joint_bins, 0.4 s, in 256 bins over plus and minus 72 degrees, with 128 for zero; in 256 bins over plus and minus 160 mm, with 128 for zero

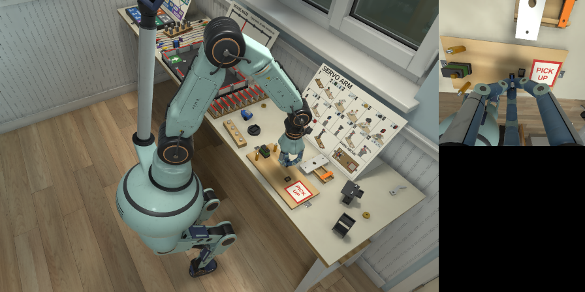R joints 19 7 123 3 37 85, 353 -130 840, 3 -4 -100, -28 -96 3, 1, tips 0 -8 147, 8 5 147, -7 4 147. Torso joints 145. Base. Camera -189 -667 1734, 28 60 -75, 91 -41 2

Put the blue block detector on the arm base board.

133 134 129 130 121 131 0 128 128 128 128 128 128 128 128 128 128 128 128 128
